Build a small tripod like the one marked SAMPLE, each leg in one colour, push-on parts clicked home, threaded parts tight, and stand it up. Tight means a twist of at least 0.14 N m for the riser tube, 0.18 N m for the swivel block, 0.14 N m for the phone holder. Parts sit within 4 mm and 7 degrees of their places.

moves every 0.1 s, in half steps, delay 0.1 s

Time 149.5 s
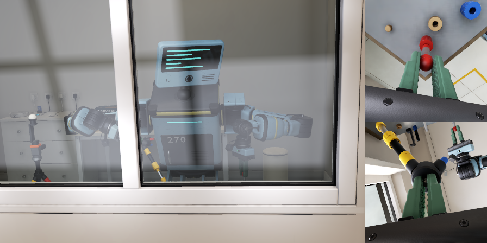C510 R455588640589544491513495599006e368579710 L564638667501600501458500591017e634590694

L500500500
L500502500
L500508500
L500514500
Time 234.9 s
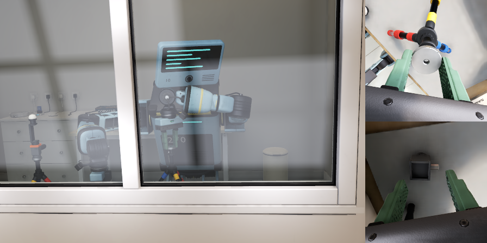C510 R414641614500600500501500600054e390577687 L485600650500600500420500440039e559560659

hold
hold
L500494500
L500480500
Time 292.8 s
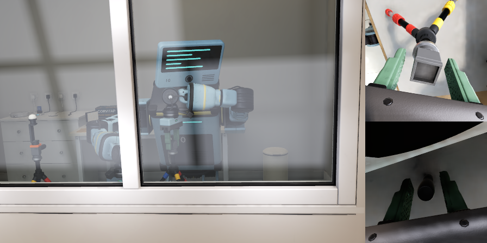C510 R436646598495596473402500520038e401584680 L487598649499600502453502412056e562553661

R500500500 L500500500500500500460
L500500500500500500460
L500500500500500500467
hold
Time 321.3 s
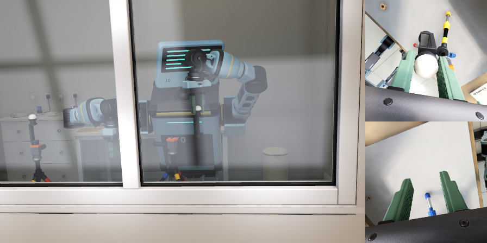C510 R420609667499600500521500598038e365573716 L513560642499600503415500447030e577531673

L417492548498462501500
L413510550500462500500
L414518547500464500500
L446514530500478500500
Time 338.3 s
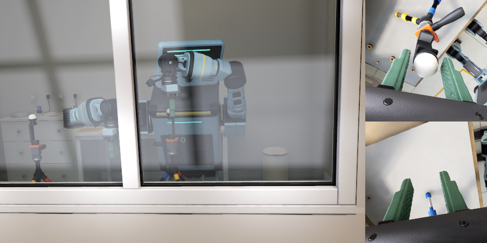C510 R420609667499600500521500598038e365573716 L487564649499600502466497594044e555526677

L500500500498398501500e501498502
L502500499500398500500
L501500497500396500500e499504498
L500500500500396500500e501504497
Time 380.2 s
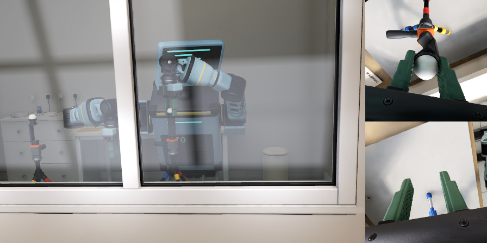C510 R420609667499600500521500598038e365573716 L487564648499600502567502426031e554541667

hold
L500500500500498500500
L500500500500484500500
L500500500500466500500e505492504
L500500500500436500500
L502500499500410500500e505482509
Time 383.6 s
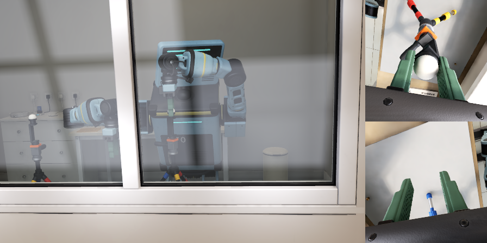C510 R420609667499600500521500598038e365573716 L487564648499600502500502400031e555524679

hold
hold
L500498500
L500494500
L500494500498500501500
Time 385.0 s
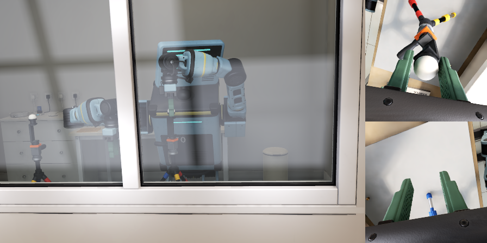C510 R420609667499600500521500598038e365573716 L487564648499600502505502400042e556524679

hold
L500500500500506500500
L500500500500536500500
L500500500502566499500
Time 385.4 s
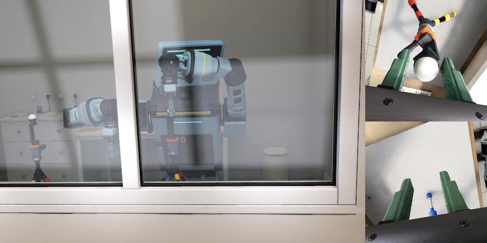C510 R420609667499600500521500598038e365573716 L487564648499600502500502400044e556524679

L500500500502582499500
L497500499500586500500e500514488
L498500501500586500500
L498500501500580500500
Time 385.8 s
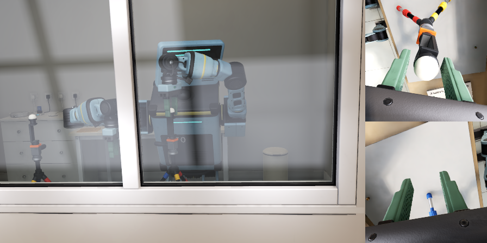C510 R420609667499600500521500598038e365573716 L487564648499600502443501418044e556528676

L500500500503556501500
L500500500502528499500
L500500500500510500500
hold
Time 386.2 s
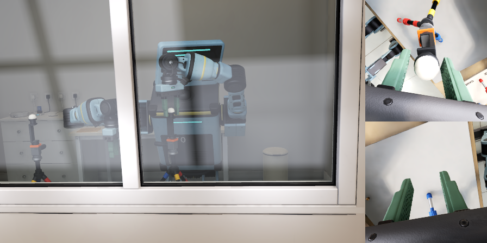C510 R420609667499600500521500598038e365573716 L487564648499600502418501442044e556530674

hold
hold
L500500500500500500497
L500500500500500500496
L500500500500500500497
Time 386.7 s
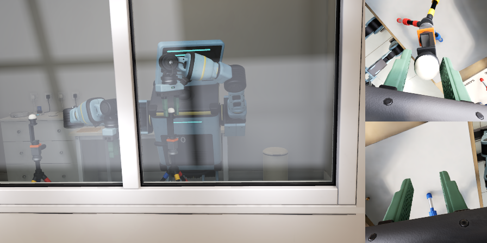C510 R420609667499600500521500598038e365573716 L487564648499600502418500443040e556530674

hold
L500500500500498500497
hold
L500500500500500500497
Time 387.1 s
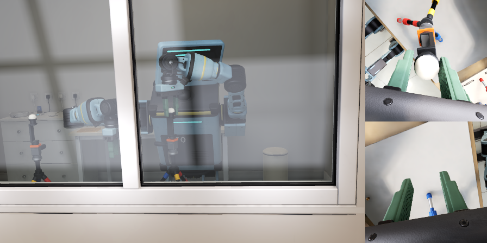C510 R420609667499600500521500598038e365573716 L487564648499600502419500442035e556530674

hold
L500500500500500500497
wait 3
L500500500500492500500
L500500500500478500500
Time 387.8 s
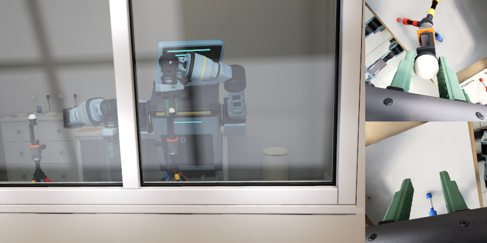C510 R420609667499600500521500598038e365573716 L487564648499600502419500442031e556530674

L500500500500468500500e500488509
L500500500500464500500
L500498500500462500500
L500498500500462500500
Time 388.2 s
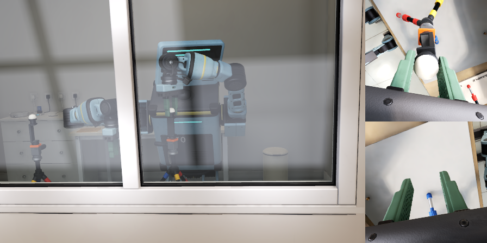C510 R420609667499600500521500598038e365573716 L487564648499600502432501427031e556529675

L500500500500462500500
L500500500499464498500
L502498499499464498500
L502498499500464500500e501488511
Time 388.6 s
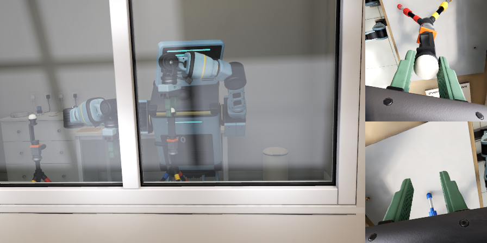C510 R420609667499600500521500598038e365573716 L487564648499600502455502411031e556528676

L500498500498464501500
L500498500498464501500
L500498500500462500500
L500496500500462500500
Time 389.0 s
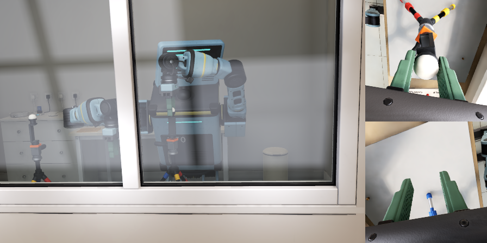C510 R420609667499600500521500598038e365573716 L487563648499600502481502402031e556525678

L500496500500472500500
hold
L500500500500496500500
hold
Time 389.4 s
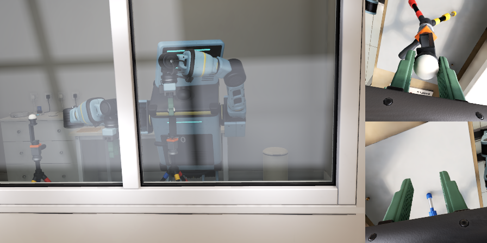C510 R420609667499600500521500598038e365573716 L487563648499600502501502400031e555524679

hold
hold
L500500500500536500500
L500500500500572500500e501512490
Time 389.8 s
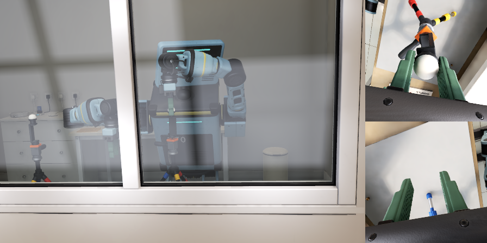C510 R420609667499600500521500598038e365573716 L487563648499600502499502400031e555524679

L500500500500586500500
L500500500500586500500
L500500500500586500500e501516486
L500500500502580499500
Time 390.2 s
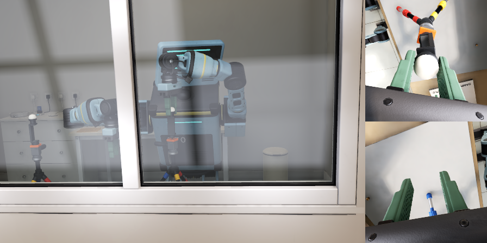C510 R420609667499600500521500598038e365573716 L487563648498600502440501420031e556528676

L500502500502550499500
L500506500500518500500
L500508500
L500508500
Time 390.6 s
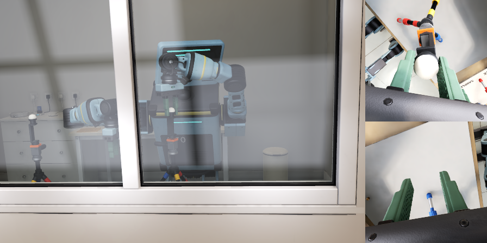C510 R420609667499600500521500598038e365573716 L487564648499600502419500442031e556530674

hold
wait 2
L500504500500502500500
L500506500500514500500
L500506500500534500500
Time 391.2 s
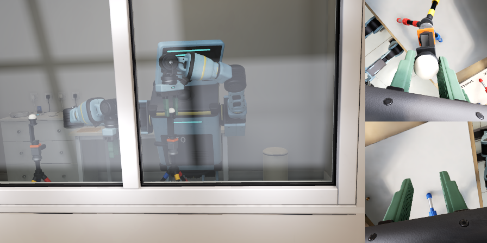C510 R420609667499600500521500598038e365573716 L487564648499600502418500442031e556530674

L499506498502566499500e501512493
L499506498502594499500
L500506500502608499500
L500506500502610499500e499520487
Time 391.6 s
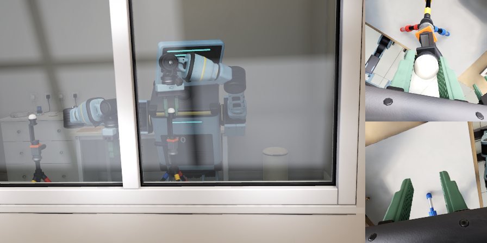C510 R420609667499600500521500598038e365573716 L487564648499600502401499483031e556533672

L500506500500612500500
L500506500500612500500
L500504500502610499500e496520489
L499504498502610499500
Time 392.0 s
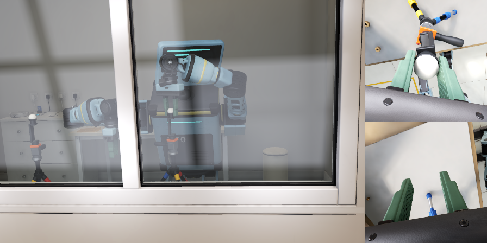C510 R420609667499600500521500598038e365573716 L487564648498600502420498560031e556537669

L498504501500612500500
L498504501500612500500e495518491
L500504500500612500500
L500504500502610499500e494512494
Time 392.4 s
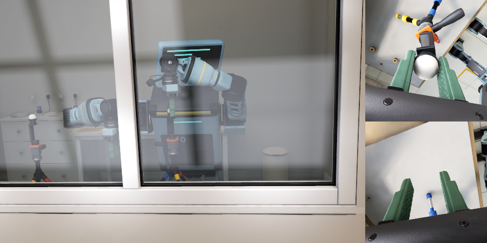C510 R420609667499600500521500598038e365573716 L487564648498600502489498599031e554541667

L500504500502608499500e498498501
L498504501500606500500
L500504500500606500500e498506496
L499504498500606500500e501494502
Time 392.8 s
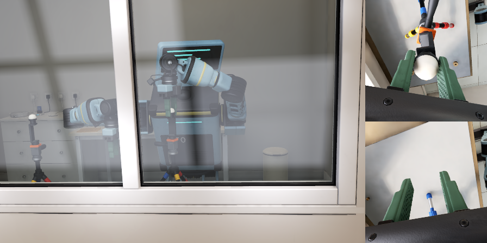C510 R420609667499600500521500598038e365573716 L487564648498600502563499578031e554542667

L499504498500608500500
L500504500500610500500e499502498
L500504500500608500500e500496500
L500504500500606500500
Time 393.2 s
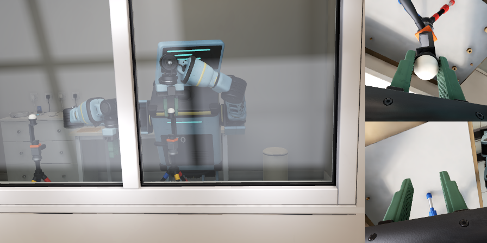C510 R420609667499600500521500598038e365573716 L487564648498600502600501509031e554542667

L500504500500606500500e497508495
L500504500502604499500e501498502
L500504500500578500500
L500502500500536500500
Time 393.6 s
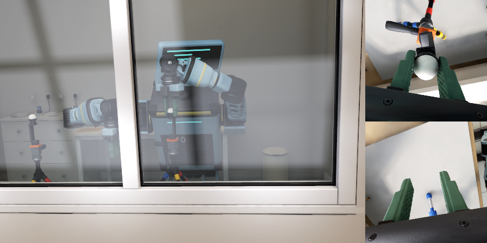C510 R420609667499600500521500598038e365573716 L487564648499600502577503437031e554542667

hold
L499504498500500500500
hold
L500502500500500500513
hold
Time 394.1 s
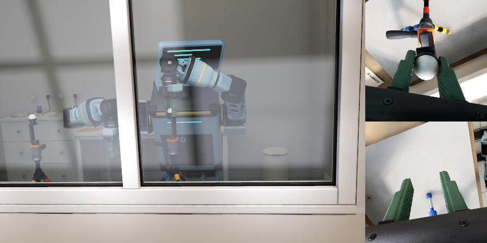C510 R420609667499600500521500598038e365573716 L487564648499600502566502425031e554542667

L500502500
hold
hold
L500498500500490500500e500490504
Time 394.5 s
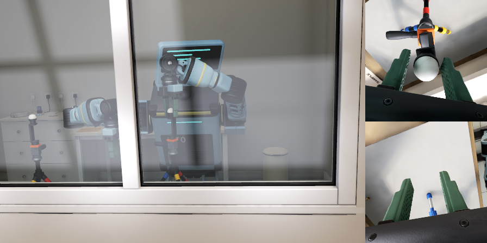C510 R420609667499600500521500598038e365573716 L487565648499600502566502424044e554542666

L500496500500478500500
L502496499500450500500
L502498499500420500500
L499500498500400500500e503482510
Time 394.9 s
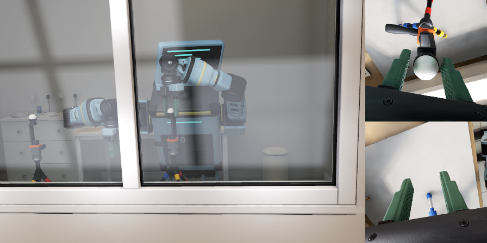C510 R420609667499600500521500598038e365573716 L488564648499600502583502445044e554541667

L500500500500394500500
L500500500500394500500e504480511
L500500500500394500500
L500500500499394498500e502480512
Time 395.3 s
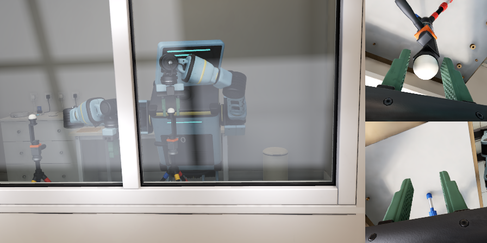C510 R420609667499600500521500598038e365573716 L487564648499600502598501519044e555537669

L500500500500394500500
L500500500498394501500e505480513
L502502499500392500500
L502500499500392500500e501478515
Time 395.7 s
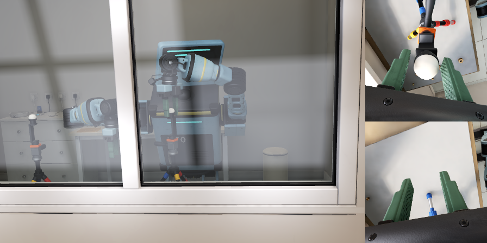C510 R420609667499600500521500598038e365573716 L487564648499600502556499583044e556533672

L500500500500394500500
L500498500500394500500e501478518
L500500500500394500500
L502500499499396498500e499478519
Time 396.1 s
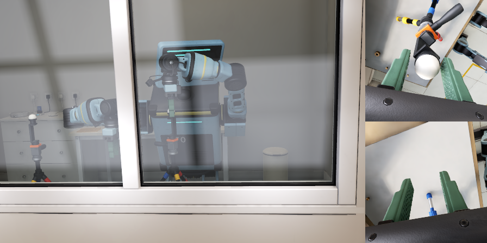C510 R420609667499600500521500598038e365573716 L487564648498600502480497598044e556529675

L500500500499398498500
L500500500498398501500e499492507
L500502500498398501500
L500500500500398500500e502502499
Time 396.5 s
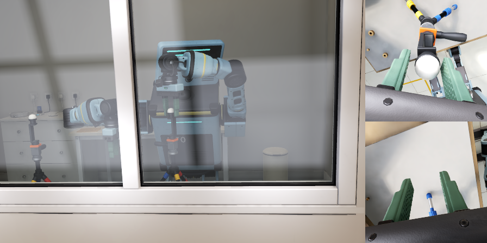C510 R420609667499600500521500598038e365573716 L487564648499600502418498557044e556525678

L500498500500400500500
L500500500500400500500e502502499
L500500500498398501500e501502497
L500500500498398501500
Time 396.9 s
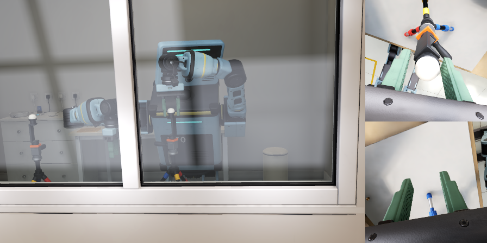C510 R420609667499600500521500598038e365573716 L487564648499600502401499486044e556525678

L500500500500398500500e499498503
L500500500500400500500e499502498
L500500500500400500500e500504496
L500500500500404500500
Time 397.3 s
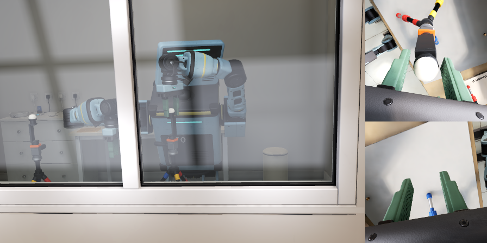C510 R420609667499600500521500598038e365573716 L487564648499600502437501422044e556525678

L500500500500434500500e499502498
L500500500499468498500
hold
L500500500500498500500
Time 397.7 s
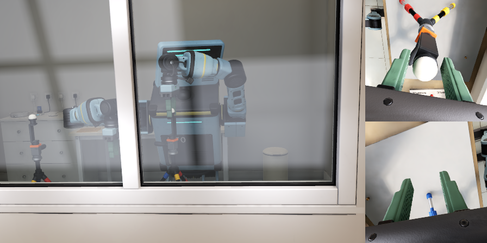C510 R420609667499600500521500598038e365573716 L487564648499600502473502404044e556526678

hold
hold
L498500501
L499500503498500501497
hold
